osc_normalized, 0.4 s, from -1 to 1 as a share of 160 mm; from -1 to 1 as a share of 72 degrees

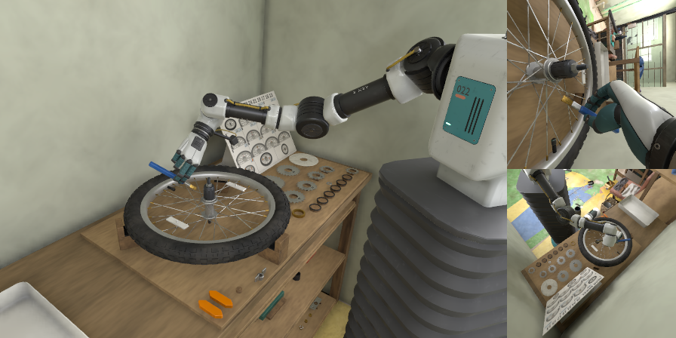R 565 -494 949, 56 -12 -82, 22 98 0, 8, tips 15 35 124, 24 58 125, 6 59 125, -10 43 56, -22 42 51. Base. Camera 645 498 1477, -27 -85 -45, -96 29 4

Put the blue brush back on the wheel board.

[-0.003, -0.002, -0.001, 0.000, 0.000, 0.000, 1.00, 0.000, 0.000, 0.000, 0.000, 0.000, 0.000, 0.000, 0.000, 0.000, 0.000, 0.000, 0.000, 0.000, 0.000, 0.000, -0.014, 0.038, 0.049]
